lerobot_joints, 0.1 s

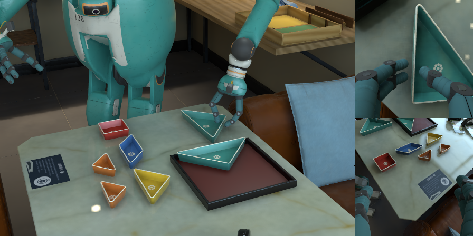R joints 42 37 -24 103 85 -81 34, 438 -52 939, 0 73 -68, 97 16 17, 126, tips 0 -75 146, 12 74 147, -12 74 147. L joints -48 63 10 120 -113 42 -82, 149 462 733, 29 -16 -94, 7 -98 19, 17, tips 0 17 145, 12 -17 147, -12 -16 146. Torso joints 487. Base. Camera 1499 909 1441, -82 -37 -44, -40 92 -3
{"right_j1.pos": 42.0, "right_j2.pos": 36.7, "right_j3.pos": -23.5, "right_j4.pos": 103.1, "right_j5.pos": 85.0, "right_j6.pos": -80.6, "right_j7.pos": 34.4, "right_grip.pos": 100, "right_thumb_x.pos": 0.0, "right_thumb_y.pos": -74.9, "right_thumb_z.pos": 145.6, "right_index_x.pos": 11.5, "right_index_y.pos": 73.6, "right_index_z.pos": 146.7, "right_middle_x.pos": -11.5, "right_middle_y.pos": 73.6, "right_middle_z.pos": 146.7, "left_j1.pos": -48.5, "left_j2.pos": 62.8, "left_j3.pos": 10.5, "left_j4.pos": 119.6, "left_j5.pos": -113.2, "left_j6.pos": 42.4, "left_j7.pos": -82.3, "left_grip.pos": 13, "left_thumb_x.pos": 0.0, "left_thumb_y.pos": 17.3, "left_thumb_z.pos": 145.5, "left_index_x.pos": 11.5, "left_index_y.pos": -16.7, "left_index_z.pos": 146.7, "left_middle_x.pos": -11.5, "left_middle_y.pos": -16.4, "left_middle_z.pos": 146.5, "t1.pos": 487.4, "forward.pos": 0.0, "left.pos": 0.0, "turn_left.pos": 0.0}

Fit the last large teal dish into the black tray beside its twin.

{"right_j1.pos": 42.0, "right_j2.pos": 36.7, "right_j3.pos": -23.5, "right_j4.pos": 103.1, "right_j5.pos": 85.0, "right_j6.pos": -80.6, "right_j7.pos": 34.4, "right_grip.pos": 100, "right_thumb_x.pos": 0.0, "right_thumb_y.pos": -74.9, "right_thumb_z.pos": 145.6, "right_index_x.pos": 11.5, "right_index_y.pos": 73.6, "right_index_z.pos": 146.8, "right_middle_x.pos": -11.5, "right_middle_y.pos": 73.6, "right_middle_z.pos": 146.8, "left_j1.pos": -47.4, "left_j2.pos": 62.3, "left_j3.pos": 9.2, "left_j4.pos": 118.7, "left_j5.pos": -113.8, "left_j6.pos": 42.1, "left_j7.pos": -82.5, "left_grip.pos": 6, "left_thumb_x.pos": 0.0, "left_thumb_y.pos": 12.4, "left_thumb_z.pos": 145.5, "left_index_x.pos": 11.5, "left_index_y.pos": -11.7, "left_index_z.pos": 146.7, "left_middle_x.pos": -11.5, "left_middle_y.pos": -11.4, "left_middle_z.pos": 146.5, "t1.pos": 487.4, "forward.pos": -0.1, "left.pos": -0.1, "turn_left.pos": 0.0}
